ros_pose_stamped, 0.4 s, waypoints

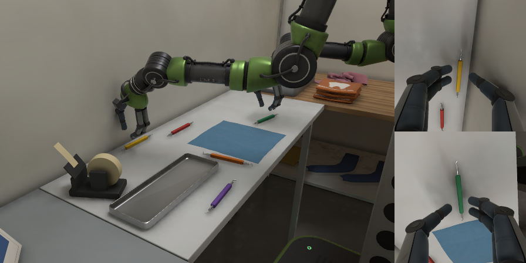R 382 -80 66, 1 0 -100, -99 16 -1, 30, tips 0 -24 146, 12 23 147, -12 23 147. L 598 415 70, 24 2 -97, 97 6 24, 30, tips 0 24 146, 12 -23 147, -12 -23 147. Base. Camera -139 1041 470, 56 -73 -39, -79 -61 1
right_pose: {position: {x: 0.3818, y: -0.0796, z: 0.0658}, orientation: {x: -0.649, y: 0.761, z: -0.002, w: 0.003}}
right_gripper: {position: 0.0299}
right_thumb: {thumb_x: 0.0000, thumb_y: -0.0241, thumb_z: 0.1456}
right_index: {index_x: 0.0115, index_y: 0.0228, index_z: 0.1466}
right_middle: {middle_x: -0.0115, middle_y: 0.0228, middle_z: 0.1466}
left_pose: {position: {x: 0.5979, y: 0.4150, z: 0.0701}, orientation: {x: 0.681, y: 0.722, z: 0.090, w: 0.083}}
left_gripper: {position: 0.0301}
left_thumb: {thumb_x: 0.0000, thumb_y: 0.0240, thumb_z: 0.1455}
left_index: {index_x: 0.0115, index_y: -0.0232, index_z: 0.1471}
left_middle: {middle_x: -0.0115, middle_y: -0.0231, middle_z: 0.1467}
base: {forward: 0.0000, left: 0.0000, turn_left: 0.000}

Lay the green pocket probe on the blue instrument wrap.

right_pose: {position: {x: 0.3831, y: -0.0794, z: 0.0662}, orientation: {x: -0.649, y: 0.761, z: -0.001, w: 0.002}}
right_gripper: {position: 0.0292}
right_thumb: {thumb_x: 0.0000, thumb_y: -0.0238, thumb_z: 0.1457}
right_index: {index_x: 0.0115, index_y: 0.0226, index_z: 0.1470}
right_middle: {middle_x: -0.0115, middle_y: 0.0226, middle_z: 0.1470}
left_pose: {position: {x: 0.6017, y: 0.4088, z: 0.0695}, orientation: {x: 0.677, y: 0.723, z: 0.100, w: 0.092}}
left_gripper: {position: 0.0296}
left_thumb: {thumb_x: 0.0000, thumb_y: 0.0243, thumb_z: 0.1456}
left_index: {index_x: 0.0115, index_y: -0.0231, index_z: 0.1471}
left_middle: {middle_x: -0.0115, middle_y: -0.0225, middle_z: 0.1466}
base: {forward: -0.0002, left: 0.0002, turn_left: 0.000}
